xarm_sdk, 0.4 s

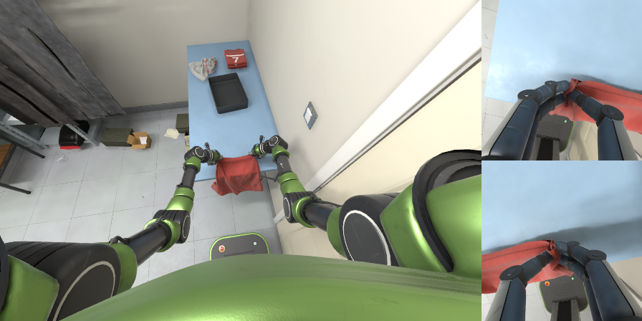R 602 -183 895, 27 0 -96, -16 -99 -5, 0, tips 0 -15 143, 12 -2 144, -12 -2 145. L 599 78 895, 27 1 -96, 18 -98 4, 0, tips 0 15 143, 12 3 143, -12 2 145. Base. Head -8 62. Camera 98 -10 1823, 46 -7 -88, -14 -99 0
right.set_servo_cartesian([601.9, -182.9, 895.1, -177.3, -15.2, -10.0])
right.set_gripper_position(0)
right.move_thumb(0.0, -15.3, 143.0)
right.move_index(11.5, -1.9, 143.7)
right.move_middle(-11.5, -2.5, 144.8)
left.set_servo_cartesian([598.7, 77.6, 894.8, 177.4, -15.4, 11.3])
left.set_gripper_position(0)
left.move_thumb(0.0, 15.3, 143.2)
left.move_index(11.5, 2.9, 143.4)
left.move_middle(-11.5, 2.0, 144.9)
base.move(0.0, 0.0, 0.0)
head.move(-8.1, 62.0)

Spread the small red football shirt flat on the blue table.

right.set_servo_cartesian([638.6, -183.0, 882.8, -177.3, -17.8, -8.6])
right.move_thumb(0.0, 9.0, 130.7)
right.move_index(11.5, -18.2, 134.2)
right.move_middle(-11.5, -21.2, 133.5)
left.set_servo_cartesian([635.5, 78.2, 882.3, 177.3, -17.8, 9.4])
left.move_thumb(0.0, -10.0, 129.8)
left.move_index(11.5, 18.9, 133.3)
left.move_middle(-11.5, 21.3, 132.4)
base.move(-0.1, 0.0, 0.0)
